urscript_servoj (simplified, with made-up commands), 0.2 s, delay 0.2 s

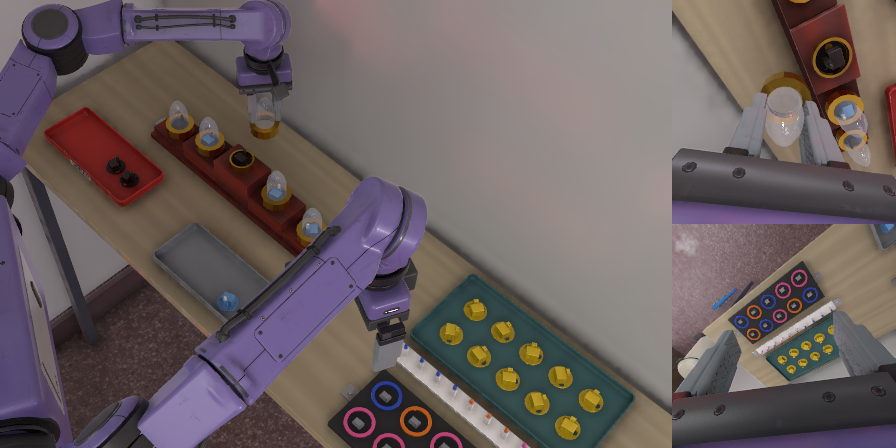R joints 152 22 42 67 10 -126 70, 520 -212 415, 0 0 -100, 0 100 0, 94. L joints 115 55 64 74 -40 -109 131, 575 403 164, -1 0 -100, -98 17 1, 35. Torso joints 734. Base. Camera 260 -685 1323, 24 55 -80, 94 -35 5
right: servoj([2.6507, 0.3823, 0.7255, 1.1708, 0.1704, -2.2029, 1.2240])
right: rq_move(0)
left: servoj([2.0083, 0.9521, 1.1163, 1.2866, -0.6909, -1.8998, 2.2823])
left: rq_move(160)
set_torso([0.734])
set_base([0.000, 0.000, 0.0000])

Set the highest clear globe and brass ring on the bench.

right: servoj([2.6515, 0.3827, 0.7252, 1.1703, 0.1726, -2.2052, 1.2248])
left: servoj([1.7501, 0.8378, 1.1587, 1.0168, -0.8119, -1.6775, 2.0370])
left: rq_move(170)
set_base([0.000, 0.000, 0.0001])
